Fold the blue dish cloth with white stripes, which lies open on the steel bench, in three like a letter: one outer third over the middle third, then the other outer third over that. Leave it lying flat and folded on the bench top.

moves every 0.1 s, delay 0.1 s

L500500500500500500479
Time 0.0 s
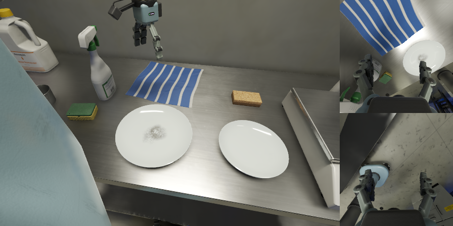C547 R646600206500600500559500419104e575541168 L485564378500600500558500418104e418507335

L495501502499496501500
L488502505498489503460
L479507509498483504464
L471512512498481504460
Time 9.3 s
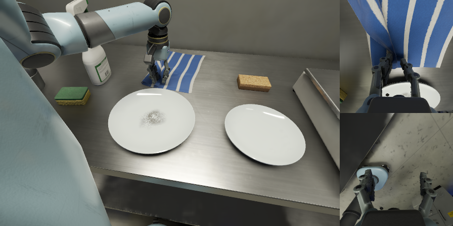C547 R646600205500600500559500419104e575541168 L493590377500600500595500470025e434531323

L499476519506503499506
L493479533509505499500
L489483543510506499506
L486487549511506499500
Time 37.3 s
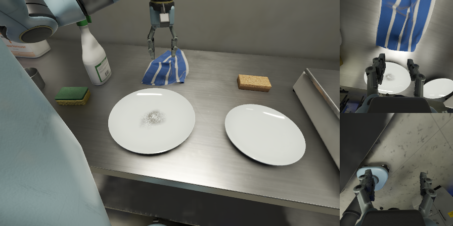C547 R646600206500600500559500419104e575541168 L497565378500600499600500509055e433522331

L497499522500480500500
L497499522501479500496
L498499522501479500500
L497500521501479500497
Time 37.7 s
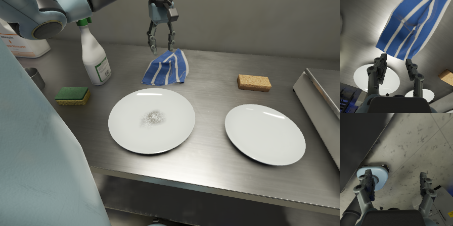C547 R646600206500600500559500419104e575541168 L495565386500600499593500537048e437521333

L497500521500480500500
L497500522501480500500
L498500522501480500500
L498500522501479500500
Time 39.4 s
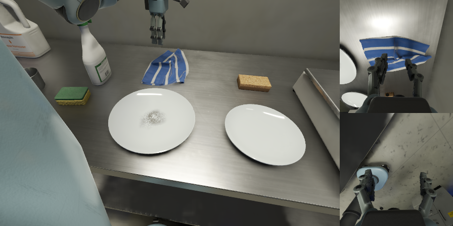C547 R646600206500600500559500419104e575541168 L493566411500600500532500595045e454515341

R499522499e500521500 L500522499e501521500
R499525500e500524500 L500525500e501524500
R500524500e500523500 L500524500e501523500
R500518500e501522499 L499518500e500521501
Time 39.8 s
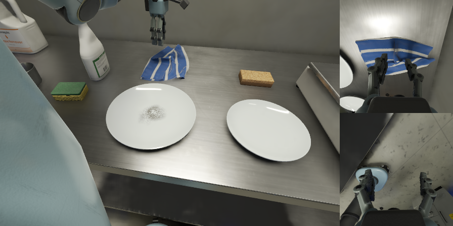C547 R646601205500600500559500419104e575541168 L493567411500600500532500595045e454516340

R500509500e501514499 L499509499e499513501
hold
L500498500500500500500
hold
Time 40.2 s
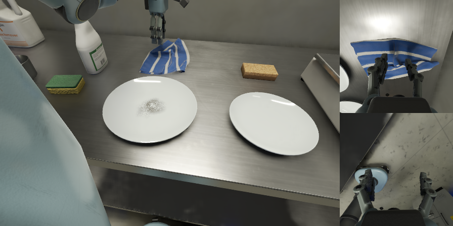C547 R646600206500600500559500419104e575541168 L492566411500600500532500595045e454515341

hold
hold
L500511499
L500521498
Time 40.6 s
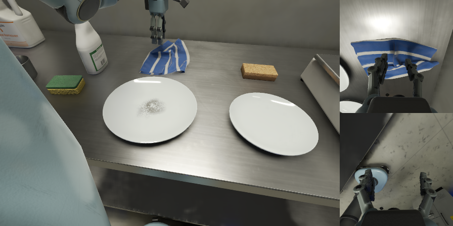C547 R646600205500600500559500419104e575541168 L493566411500600500532500595045e454515341

L500527497
L500524499501501500500
L500522499
L499520499
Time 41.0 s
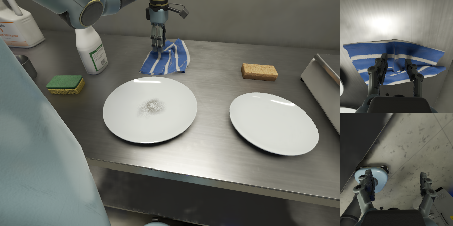C547 R646600206500600500559500419104e575541168 L493575410500600500532500595045e456518339

L499516499
L500513500500500500511
L501507501
R500500500 L501507501500500500520
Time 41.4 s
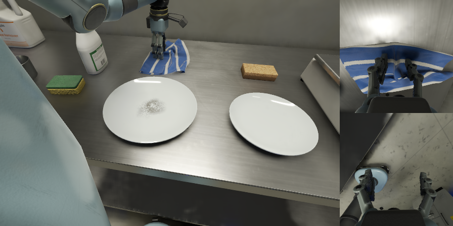C547 R646600206500600500559500419104e575541168 L493581410500600500533499594047e457519339

L501506502
L501505502500500500514
L501505502
L501505502500500501514
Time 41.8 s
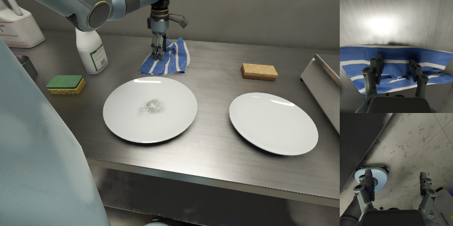C547 R646600206500600500559500419104e575541168 L493582411500600500533500594072e459518339

L502506502
L502506503500500500513
L502506503
L501506503
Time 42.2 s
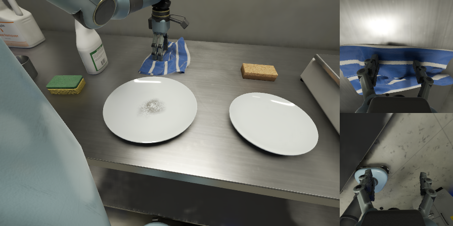C547 R646600206500600500559500419104e575541168 L494583412500600500533500594093e462517340

hold
L501504501
L501496501
L501484501
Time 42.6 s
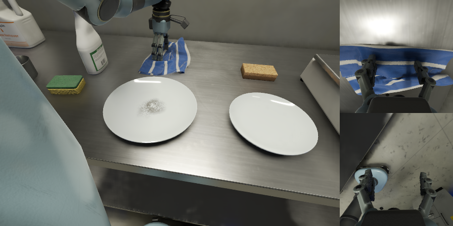C547 R646600206500600500559500419104e575541168 L494583413500600499533501594096e464516341

L500466501
L500454500
L499465499
L500485500
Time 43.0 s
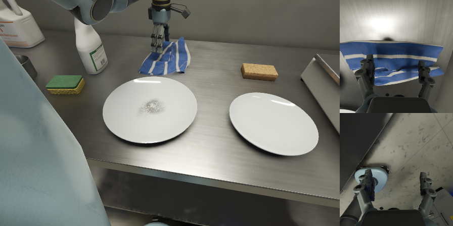C547 R646600205500600500559500419104e575541168 L494572413500600500533500594100e460515341

hold
hold
hold
hold
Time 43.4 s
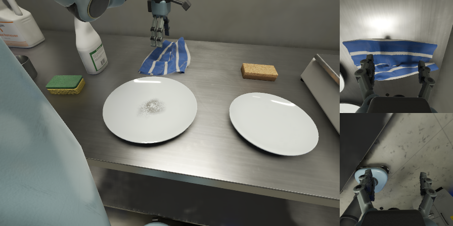C547 R646600205500600500559500419104e575541168 L494569413500600500533500594100e459514341

hold
L500499499
hold
hold
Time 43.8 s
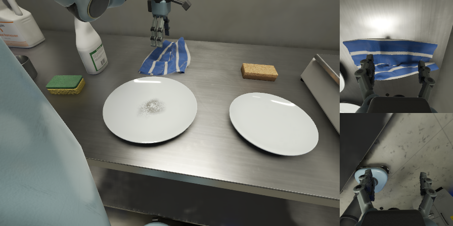C547 R646600205500600500559500419104e575541168 L495569413500600500533500594100e459515341

L499499500
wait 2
L503498501501507502488
L506496502502514504475
L510494502503518505500
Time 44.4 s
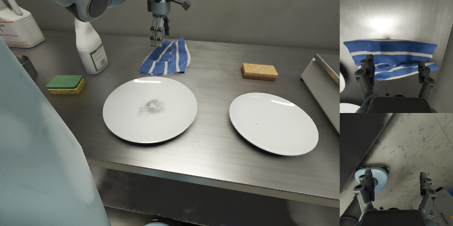C547 R646600205500600500559500419104e575541168 L495568413499600500535500594099e459515341

L512495503504518505470
L514495503504519505500
L515496504503519505484
L515497504503519505500
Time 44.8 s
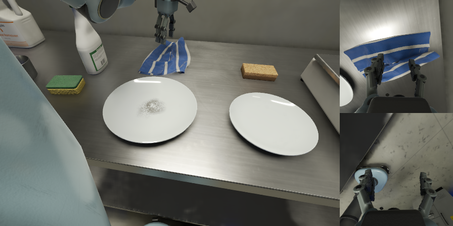C547 R646600205500600500559500419104e575541168 L499566414493600506558499582062e465515341

L515497504503518505481
L515497503503518505500
L515497504503518505486
L515497504503518505500
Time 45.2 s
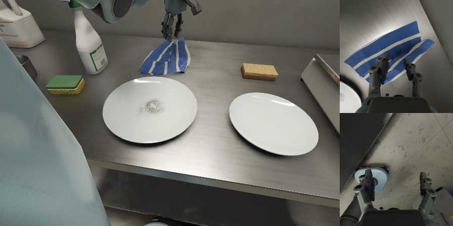C547 R646600205500600500559500419104e575541168 L505565416488599513577501564037e472515340

L515498504503519505500
L515498504503519504500
L515498504503518504500
L515498504504518505500
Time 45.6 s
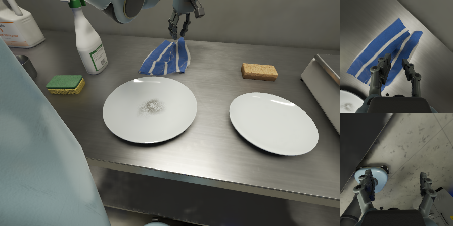C547 R646600205500600500559500419104e575541168 L511564418486597520590504542030e477515339

L515499504504519505500
L513500503503519505500
L508500502503517504500
L504500501502511503500
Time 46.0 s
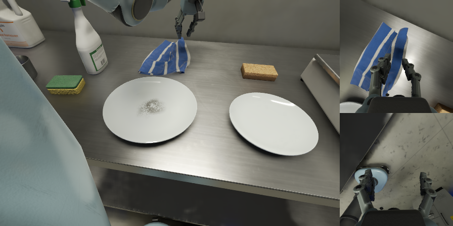C547 R646600205500600500559500419104e575541168 L517564419486595528598510518030e481515337

hold
hold
hold
L500510499500500500486
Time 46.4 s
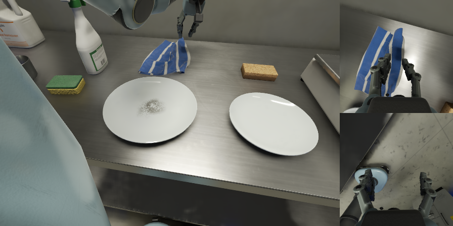C547 R646600205500600500559500419104e575541168 L518564420486594531599512509030e481516336

L501521499500500500483
L501527499
L501524500
L500522499
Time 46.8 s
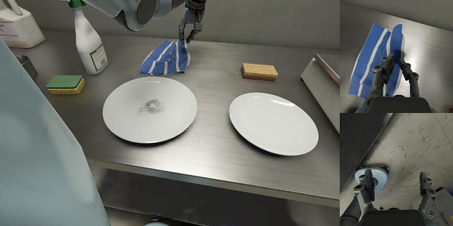C547 R646600205500600500559500419104e575541168 L519572420486594531599512509013e482517335

L500521499
L499518499
L500513499
L504507497500503499500
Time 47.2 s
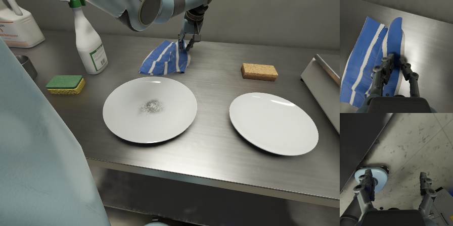C547 R646600205500600500559500419104e575541168 L519580419486594531599512509013e484517335

L509504494500506499500
L516504490500511500500
L522504486500515500500
L526504483500518500500
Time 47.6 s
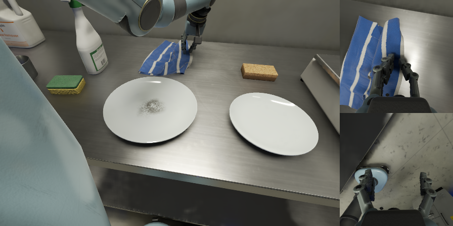C547 R646600205500600500559500419104e575541168 L523580417489594533599512499013e484519333

L526504483499518499500
L521505486499514499500
L515503490499510499500
L507496494
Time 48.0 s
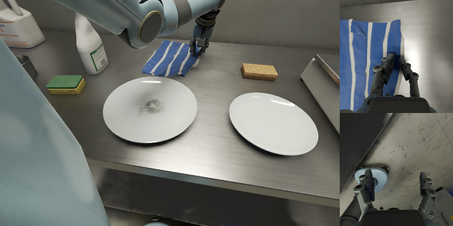C547 R646600206500600500559500419104e575541168 L532580412496594534597512478013e485523330

L502487498499502500514
L498478502499501500500
L495474504499501500527
L488472507497502499500
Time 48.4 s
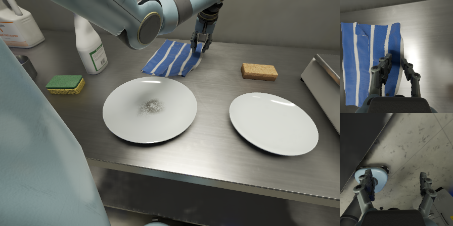C547 R646600205500600500559500419104e575541168 L533575411497594533596512474031e484523329

L483471511496502499512
L477470515496502500500
L475474515496502500500
L478480514496502500500
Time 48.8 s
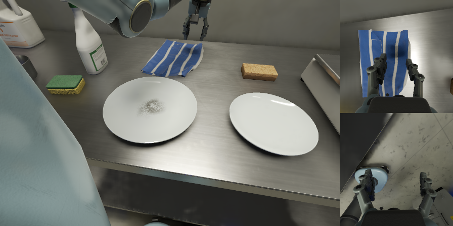C547 R646600205500600500559500419104e575541168 L526564415499596529595510471050e480520334

L482488511
L490495506499501500500
hold
hold
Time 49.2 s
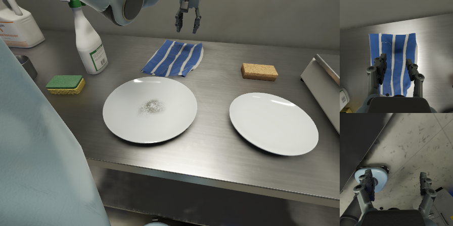C547 R646600205500600500559500419104e575541168 L520559419500597526595509469050e476515338

hold
L494504507504494500492
L487509515509487500484
L479515523511484500500
L476519527512484500494
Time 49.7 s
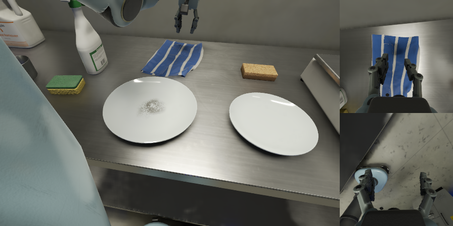C547 R646600205500600500559500419104e575541168 L517561422497595531597510477036e475516338

L474521529512483500500
L475522527512483500500
L481519521512484499500
L487518514512485499500
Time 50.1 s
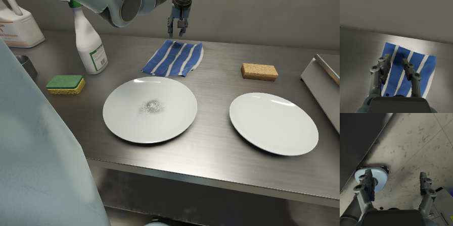C547 R646600205500600500559500419104e575541168 L508569433489589543599512501030e475516338

L494517507508490500500
L497518502
L499517500501499500500
L500516499501500500511
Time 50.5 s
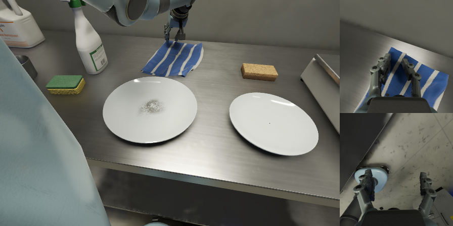C547 R646600205500600500559500419104e575541168 L504576437482584551598511516030e478515338

L502509500501500499500
L504506499500501498520
L505505500
L505504500500502498511
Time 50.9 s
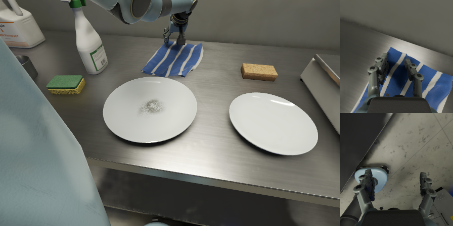C547 R646600206500600500559500419104e575541168 L505580437483584552598509517048e480515338

L507504500500502497500
L506504500500501498514
L507504500499501498500
L507504500499501498513
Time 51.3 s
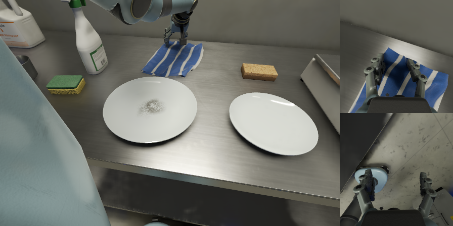C547 R646600206500600500559500419104e575541168 L508580437486584552599507515067e481514338

L507504500
L506504500
L505504500500500499500
L504503500
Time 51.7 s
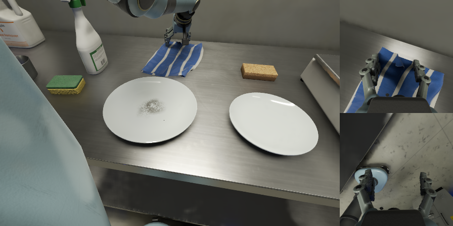C547 R646600206500600500559500419104e575541168 L510580438488585552599506514082e484511339

L502495500
L501486500500501499492
L500480499497506500500
L500479497494512501485
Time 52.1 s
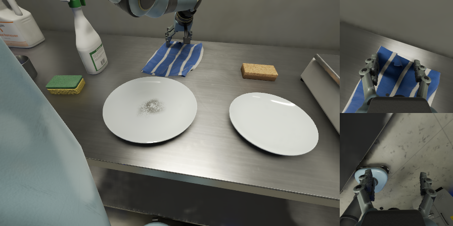C547 R646600205500600500559500419104e575541168 L511578437488585552599506513083e483512338

L499478493492515503500
L499476489492515503495
L498475484492515503500
L498477482491515503500
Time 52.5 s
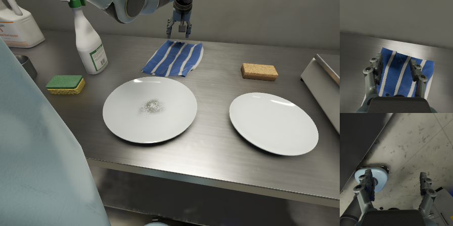C547 R646600205500600500559500419104e575541168 L511570435494589546599509495064e476515339

L498484482491516503500
L499490486492515503500
L498496491495510502500
L499498497497504501500
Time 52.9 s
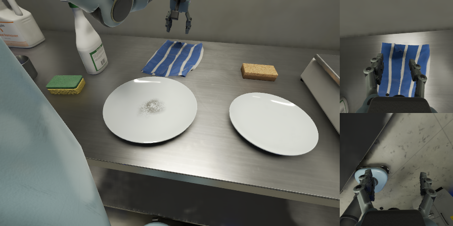C547 R646600205500600500559500419104e575541168 L511563428499593536596511473064e470516339

hold
hold
hold
L496502502504494500489
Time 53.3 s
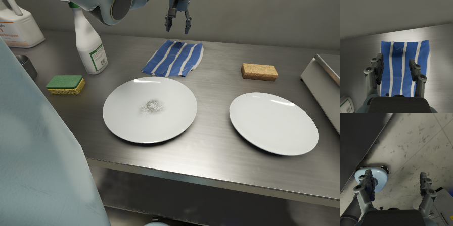C547 R646600205500600500559500419104e575541168 L511562427500594534594511469064e470516340

L493505505507488501477
L490509507508485501500
L488510508508484501478
L486512509509484501500
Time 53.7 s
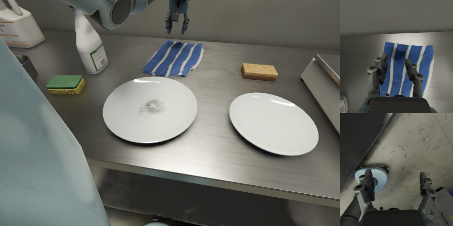C547 R646600205500600500559500419104e575541168 L509564429494591540597514482041e470517338

L487513509509485501493
L488514508509485501500
L490514507509485501500
L492512505509485501500
